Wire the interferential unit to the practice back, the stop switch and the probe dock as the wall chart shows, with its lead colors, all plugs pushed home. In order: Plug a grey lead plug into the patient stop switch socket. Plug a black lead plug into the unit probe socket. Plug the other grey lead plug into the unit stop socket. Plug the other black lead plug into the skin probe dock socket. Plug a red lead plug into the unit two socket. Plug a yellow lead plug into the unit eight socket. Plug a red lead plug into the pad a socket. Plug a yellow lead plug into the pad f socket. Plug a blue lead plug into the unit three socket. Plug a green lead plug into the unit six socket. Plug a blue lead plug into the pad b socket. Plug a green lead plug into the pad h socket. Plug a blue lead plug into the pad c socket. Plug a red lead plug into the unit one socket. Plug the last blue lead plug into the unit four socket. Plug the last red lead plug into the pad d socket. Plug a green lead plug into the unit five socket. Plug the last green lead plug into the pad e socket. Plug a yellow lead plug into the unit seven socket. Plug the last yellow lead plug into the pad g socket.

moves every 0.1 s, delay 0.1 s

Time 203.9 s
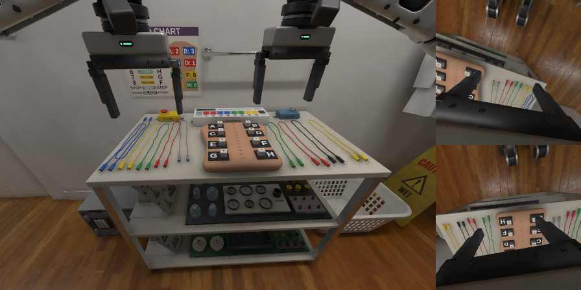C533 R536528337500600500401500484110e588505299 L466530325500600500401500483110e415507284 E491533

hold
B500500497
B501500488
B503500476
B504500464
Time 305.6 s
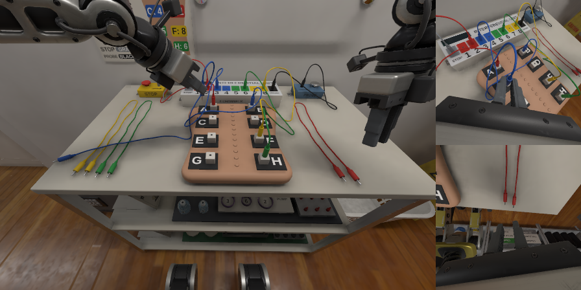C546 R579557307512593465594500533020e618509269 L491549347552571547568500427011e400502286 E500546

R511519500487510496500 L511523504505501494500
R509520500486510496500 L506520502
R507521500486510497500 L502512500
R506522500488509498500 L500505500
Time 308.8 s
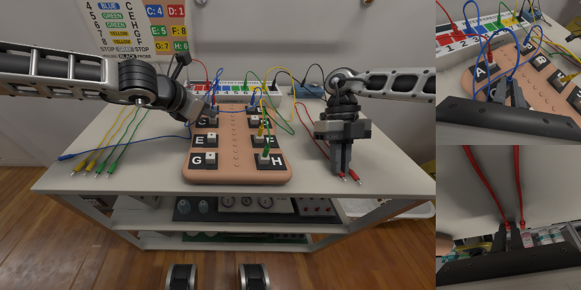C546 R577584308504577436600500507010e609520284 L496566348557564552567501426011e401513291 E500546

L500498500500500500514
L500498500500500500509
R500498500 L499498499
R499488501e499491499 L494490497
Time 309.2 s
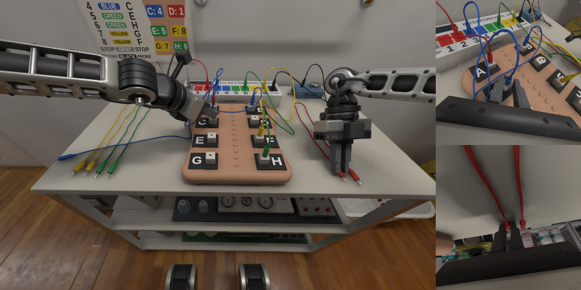C546 R577584309504577436600500507010e609520284 L496566348557564552567501426020e401512291 E500546

R498475502501500500500 L489481494499500501500
R494464505505499500500 L482478492495501505500
R490459509509498501500 L477479491491503510500
R485457513513497501500 L473480490490504512500
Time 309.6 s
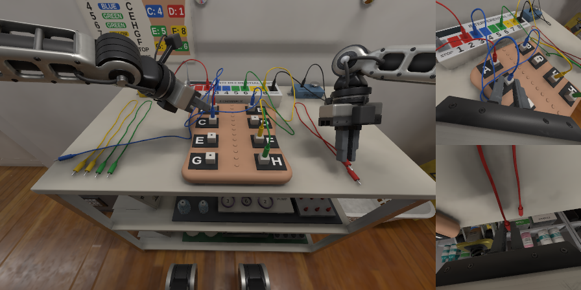C546 R576572310505580441600500508010e609515283 L490558345553570548567500425020e398507287 E500546

R481459517514497501500 L469483489489504513500
R477462521515497502500 L464485488489504513500
R474466525515497502500 L461487488489503514500e494491488
R471469527515497502500e481480508 L459490488489503514500e495491489
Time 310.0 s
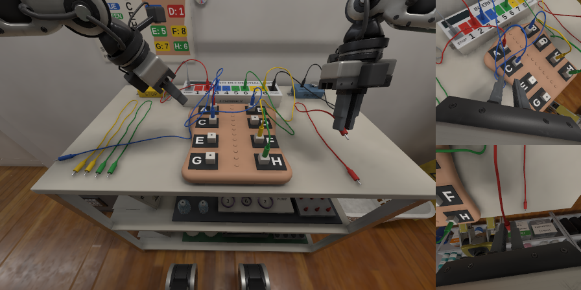C546 R567554319505592460599500513010e607506282 L475551340541585532562500421020e395502281 E500546

R469473529514497502500e479480509 L456493489489504514500e495494491
R467476531514497503500 L453495489489504514500
R466479532514498503500 L452497488490503515500
R465482533515498503500 L452500488490503515500
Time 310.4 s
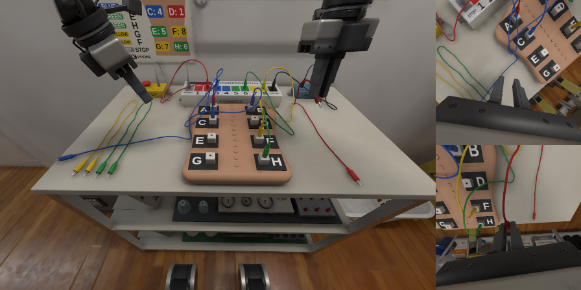C546 R552542332503598481598500518010e597498286 L456547335523596516557500418020e392500276 E500546

R463484534515497503500 L451502489490503515500
R463488535514497503500 L451504490491503515500e496499493
R463490536514497503500 L451506490491503516500e497498494
R463493536514497503500 L452508490491503516500e497501496
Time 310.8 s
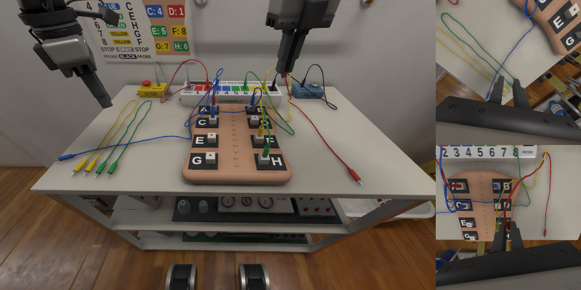C546 R536536347499600503598500522010e585495292 L435548330502600501553500415020e389500273 E500546

R462495536514498503500 L454511490491503516500e497503498
R462498537514498504500 L457513491491503516500e497503498
R462500537515497504500 L459515492492504516500e498503500
R462503537515497504500 L463517492492504516500
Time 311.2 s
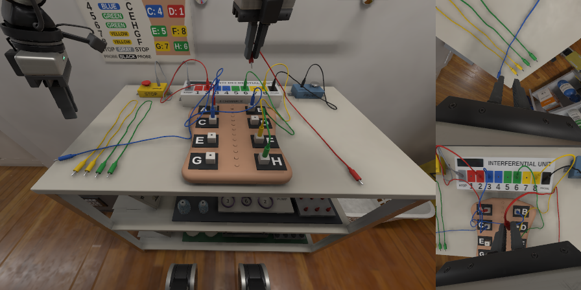C546 R519534363493597523597501526010e571495297 L415553325479597488548500412020e388501271 E500546

R462506537515497504500 L467519492492503515500
R463510537516497505500 L471521494492503515500
R464513536517497505500 L475523495492503516500
R466517535517497505500 L481524496493504515500
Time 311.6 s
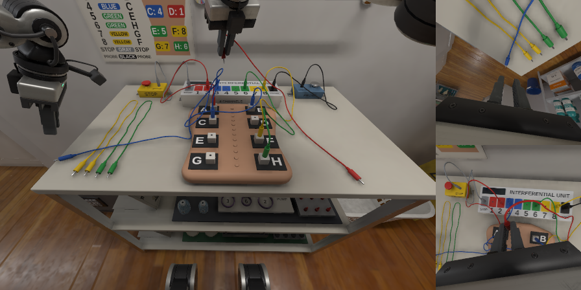C546 R502536379486588544595500530010e558499301 L401562322456587478544500410020e387503273 E500546

R469520533517497506500 L486524497494504513500
R473524529517497506500 L492523498497502509500
R477527524516496506500 L497519500499501504500
R481531519513496505500 L499511500
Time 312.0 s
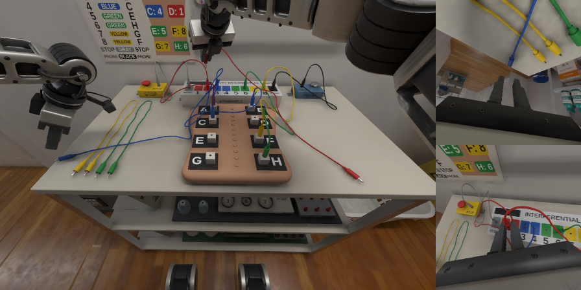C546 R489546393476573564594500535010e550507304 L396573321441577474540500408020e390506278 E500546

R486534516510498504500
R492531511
R497524506 L500500500
R500513503501500500500
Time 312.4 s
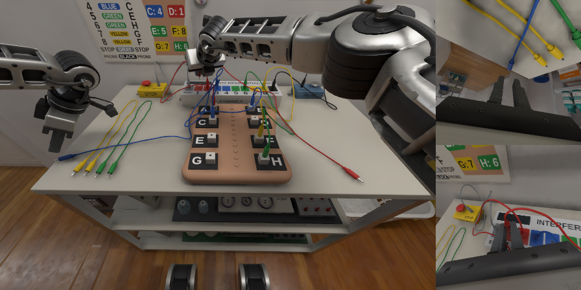C546 R483559399471564571593500537010e547516306 L395574321441577475540500408020e390507279 E500546

R500505500
hold
hold
R498505498 L499507500500499500500
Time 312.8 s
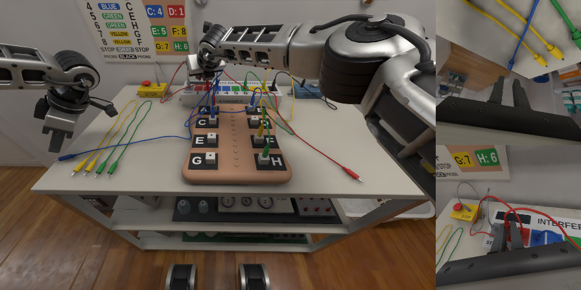C546 R483561399471563572593500538010e547518306 L395574321441577475540500408020e390507279 E500546

R495509497 L498514500500498501500e503503505
R496510498 L499518500e504504506
R499508499 L500518500500499500500
R500506500 L500515500500499500500
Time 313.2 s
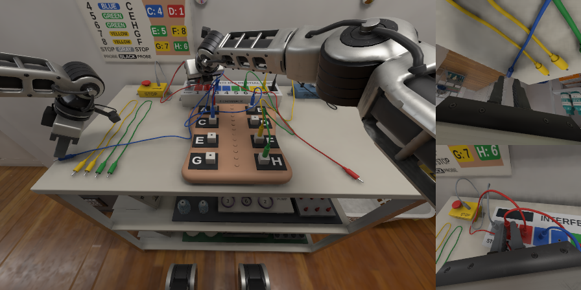C546 R482564398471564572593500538010e546519306 L395580321441576473541500409020e391508280 E500546

R500506500 L500511500e499507502
R500506500 Le498506500
R500506500e498500500
R501506500499500499500 L500500500
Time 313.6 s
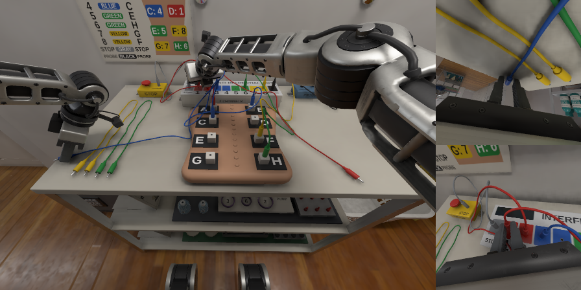C546 R481566399471563572593500538010e546520307 L395584321441576473542500409020e391511282 E500546

hold
hold
hold
hold
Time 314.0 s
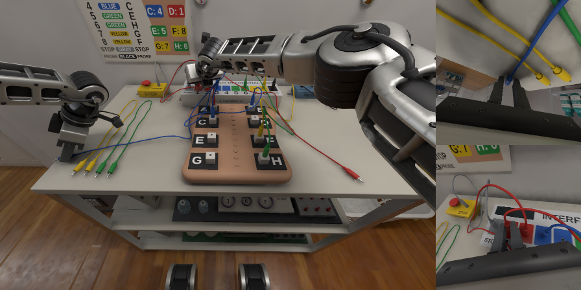C546 R481567399471563572593500538010e545520306 L395584321441576473542500409020e391512282 E500546

R501507499 L500500500500500500480
R502512499
R502514498
R502516498
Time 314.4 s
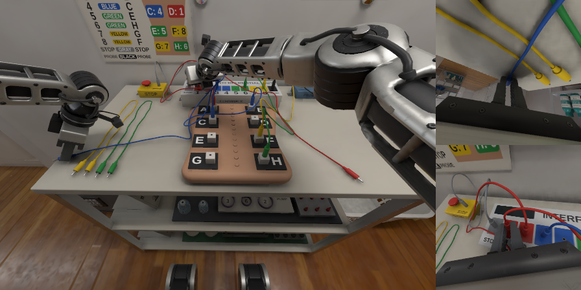C546 R481568399471563572593500538010e545521307 L395584321441576473542500409011e391512282 E500546

R502515498
R502512498
R502508499
R501503499
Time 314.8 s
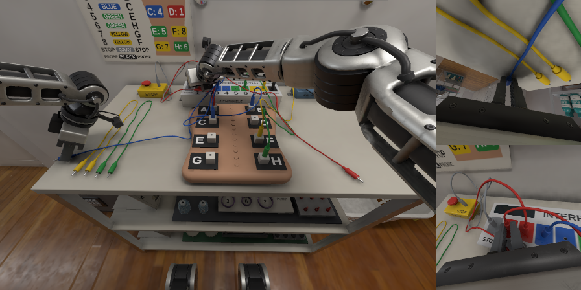C546 R481569399470562573593500538010e546521307 L395584321441576473542500409011e391512282 E500546

R501501499
R501499500
hold
hold
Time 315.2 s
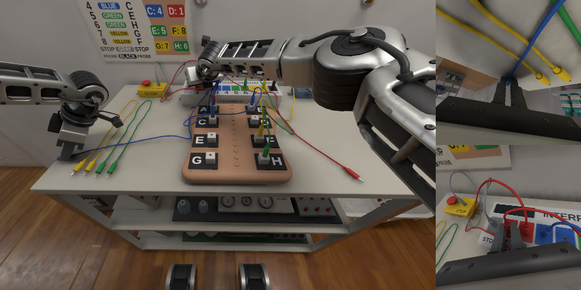C546 R481569398471564571593500538010e545521306 L395584321441576473542500409011e391512281 E500546

R501499500500500500515
R501499500500500500510
hold
hold
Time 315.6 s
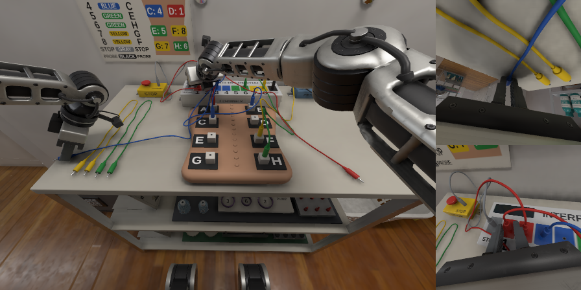C546 R482569399471564571593500538020e545521307 L395584321441576473542500409011e391512281 E500546

R501498499 L500498500
R504490494 L501488501
R509481489499500499500 L502475502500499499500
R515477483493500497500 L506465505502497495500
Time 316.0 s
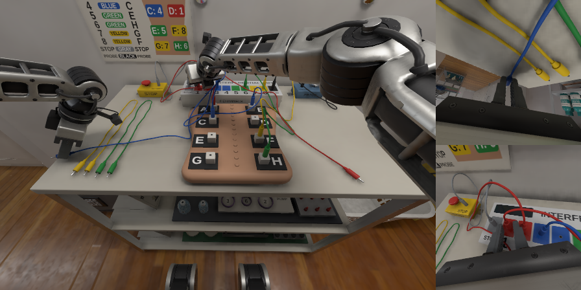C546 R483566397471564571593500538020e547519306 L395580321442576473542500409011e391511281 E500546

R520477477487500495500 L510460508504494492500
R526479472485499494500 L515459512506491489500
R531482469484498494500 L520460516507490488500
R535485467483498493500 L524463519508490488500
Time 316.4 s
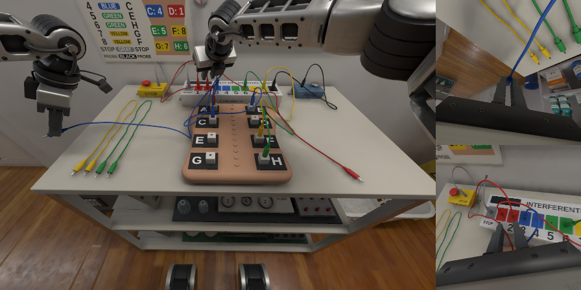C546 R493556386476578558592499538020e557509305 L401563326456586473552500414011e390505278 E500546

R537488466484499493500 L528467520508491489500
R538490465485499494500 L531470522508491489500e516486509
R539492464485499494500 L534472525509490489500
R540494465486499494500 L537475527510490489500
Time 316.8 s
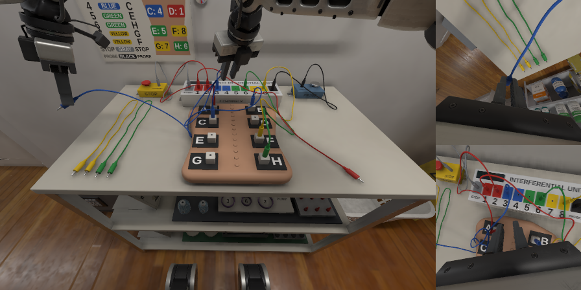C546 R510551371483591539592500540020e570502301 L414548335475595480564500423011e396500280 E500546

R540496465486499494500 L538479527510491489500
R541497465486499494500e525492487 L539482528510491490500
R541498465486499494500e524493486 L540484528510491491500
R540501466486499494500 L542487529511491491500
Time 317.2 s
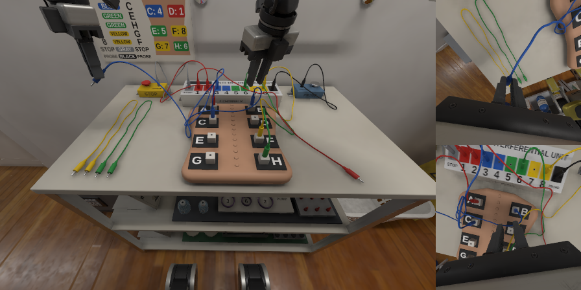C546 R527549355491598519591500541020e582498295 L431539348493599492574500433011e404496286 E500546

R541502466487499494500 L543489530511491491500
R541503466487499494500 L543492529511491492500
R541505465486499494500 L543494529512491493500
R541507466486499493500 L543496529512491493500
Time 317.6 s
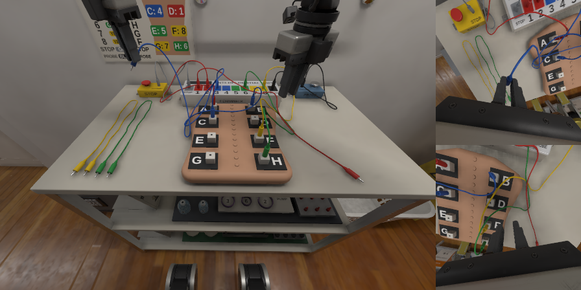C546 R545549340500600500590500543020e594498289 L450534360506599508583500444011e415495292 E500546

R541508466486499493500 L543498529512491493500
R541511466485499493500e519504486 L543501529513491493500e522499507
R540513467485499493500 L543503529514491494500
R538515468484499492500 L542505528514491494500
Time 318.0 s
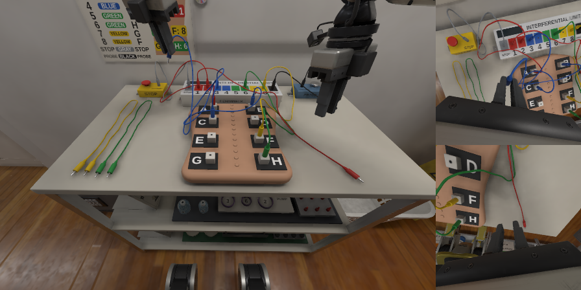C546 R563554325510597479590500544020e603500282 L470534373514595528590500456011e425496296 E500546

R537518470484499492500 L541509528514491494500
R533521474484499492500 L538512526514490495500
R528523478484499492500 L536513524515490496500
R521525483484499492500 L534516522515491496500
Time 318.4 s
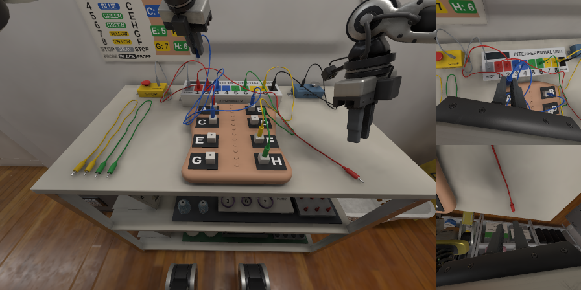C546 R579562313522588457589500545020e609505279 L488537385516586549595500470011e436498300 E500546

R516525487486499492500 L531519520515491497500
R509523492491499495500 L527522518515490498500
R505520496496500498500 L524524515514491498500
R502512499e498501503 L520528513512493498500
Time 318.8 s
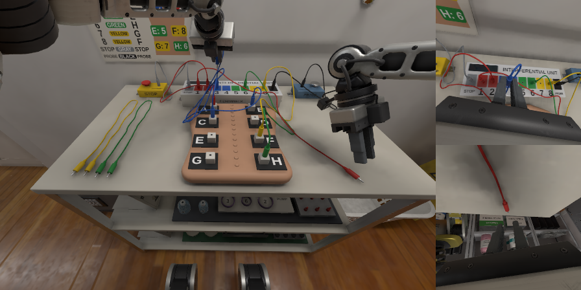C546 R585572308530577443589500546020e609511282 L501546394511572568599500485011e447501302 E500546

Re498497501 L515531511509495499500
L509528508505497500500e512521505
L505522505
L501513502
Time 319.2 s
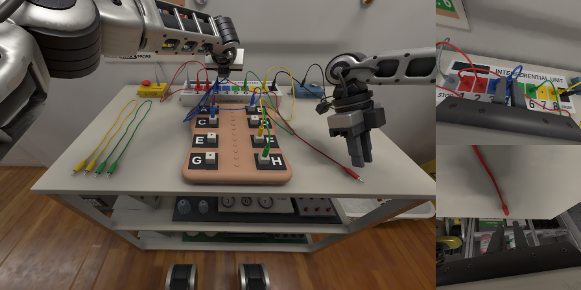C546 R585574308530576443589500546020e608511283 L507558398507564576600500491011e455508303 E500546

hold
hold
L500500500
hold
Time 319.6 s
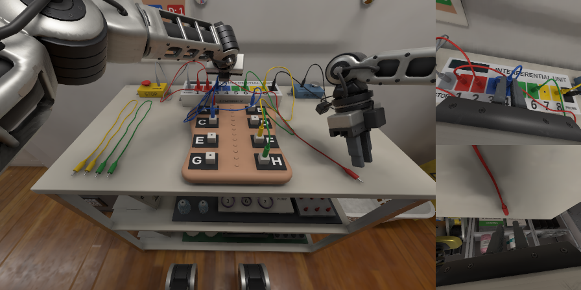C546 R585574308530576443589500546020e608511283 L507560398507564577600500491011e456510304 E500546

hold
hold
L501492500
L501483500
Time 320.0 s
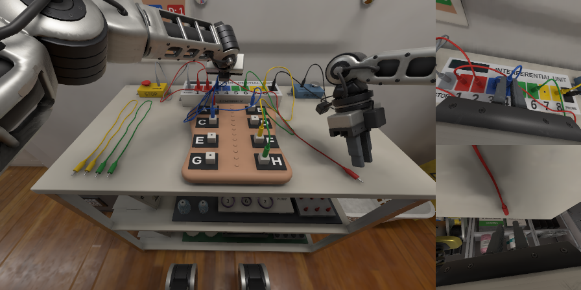C546 R585574308530576443589500546020e608511283 L507560398507564576600500491011e456510304 E500546

L500477499
L500476499
L502475498
L505478495
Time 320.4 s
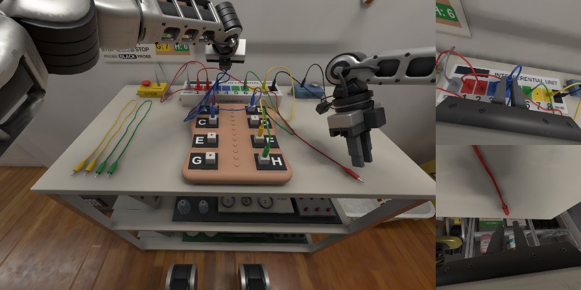C546 R585574308530576443589500546020e608511283 L508550398507564577600500491011e455507303 E500546

L510486489
L513497484
L510508485
L505518488
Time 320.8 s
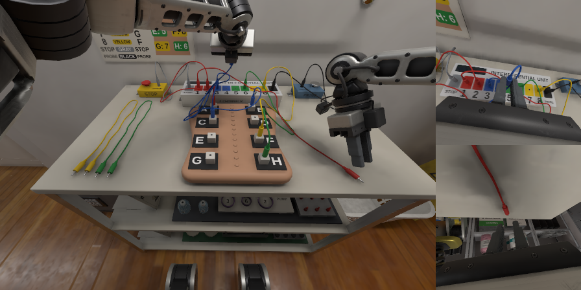C546 R585574308530576443589500546020e608511283 L512546392507564577600500491011e456502301 E500546

L502523493
L500524496
L498524502
L496522508
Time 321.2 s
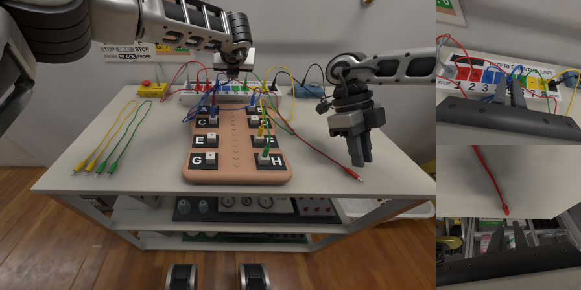C546 R585574308530576443589500546020e608511283 L513556390507564577600500491011e456503302 E500546

L493514514
L489506518
L489501517
L491499512
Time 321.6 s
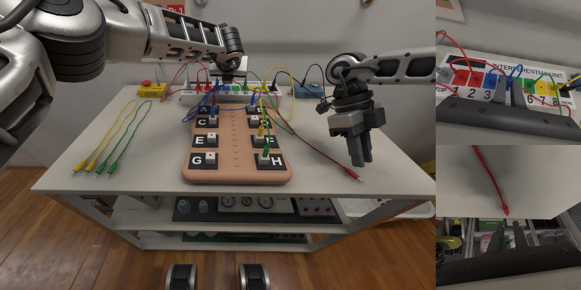C546 R585574308530576443589500546020e608511283 L509561396507564576600500491011e456509304 E500546

L495499506
hold
hold
R500507499 L502504499501500501500
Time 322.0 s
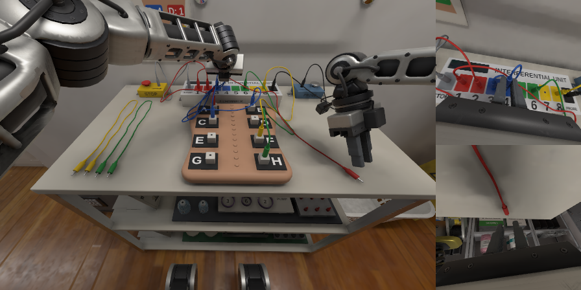C546 R585574308530576443589500546020e608511283 L507561399507564577600500491011e456511304 E500546

R500514499 L504508498502500501500
R500518499 L504509498
R500518499 L501507500e499507502
R500515500 L500506500
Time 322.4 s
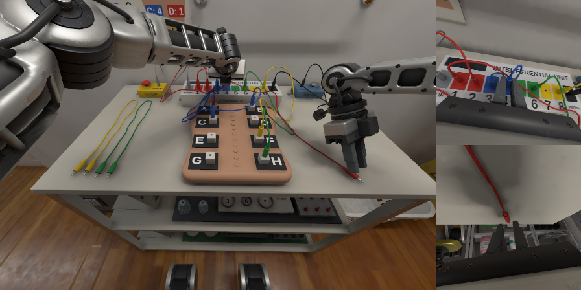C546 R585580307530576443589500546020e608513283 L508564398506563578600501491011e457512304 E500546

R500511500 L499506500
R500506500 L500506500
L500506500
L500506500
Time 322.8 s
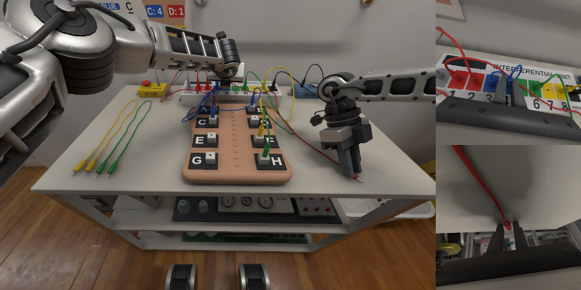C546 R585584307530576443589500546020e608515285 L508566398506562578600501491011e456514305 E500546

L500505499
hold
hold
R500500501500500500480 L500508499
L500512498
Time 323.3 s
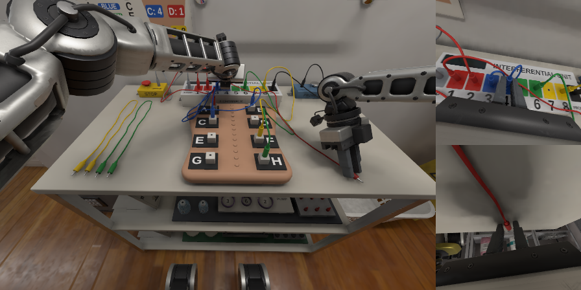C546 R585584307530576443589500546020e608515285 L508566398506562578600501491011e456514305 E500546

L500514498
L500516497
L500515497e497510502
Le497511503
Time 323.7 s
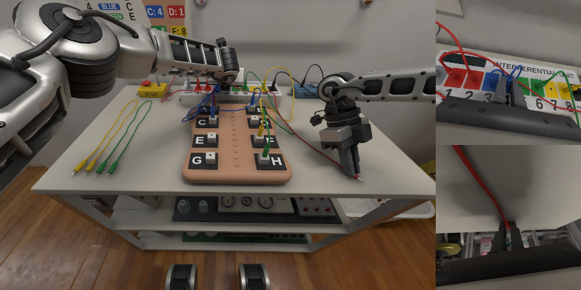C546 R585584307530576443589500546010e608515285 L508569398506561579600501491011e456516305 E500546

R500500500 L500508498497500501500
L500503499
L500500499
L500499500
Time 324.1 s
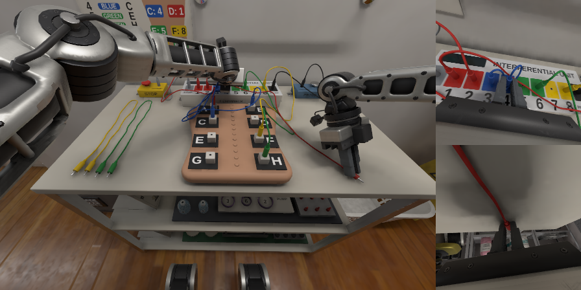C546 R585584307530576443589500546010e608515284 L508568398506561579600501491011e455517306 E500546

L500498500
hold
hold
L500498499500500500515
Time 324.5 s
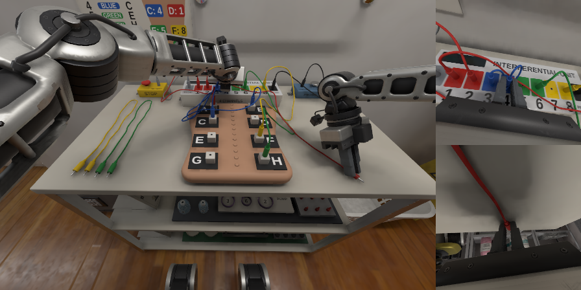C546 R585584307530576443589500546010e608515284 L508568398506563578600501491011e456517306 E500546

L500498499500500500509
hold
hold
R499494500 L499496497
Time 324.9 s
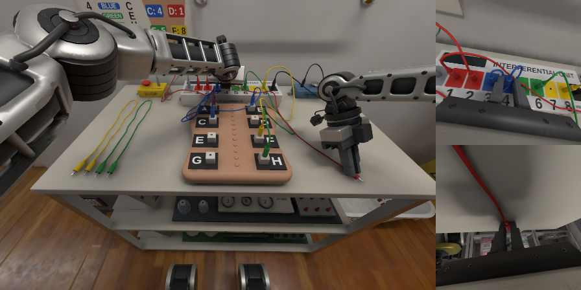C546 R585584307530576443589500546010e608515284 L508568398506563578600501491020e455517306 E500546

R498482501501500500500 L497486491
R496471503504499502500 L492478485496499500500
R493465505509498505500 L487477480489499501500
R490465507513497507500 L484479476485499501500
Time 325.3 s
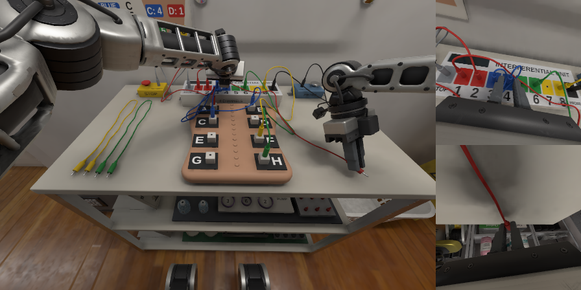C546 R584577308529578445588500547010e609512282 L507562394505564576600501492020e452511305 E500546

R487466510515497508500 L480481472483499501500
R483468512515497509500e504485487 L476483469482500501500
R480470514514496509500 L473486466482500501500
R478473516514496509500 L470488464482499501500
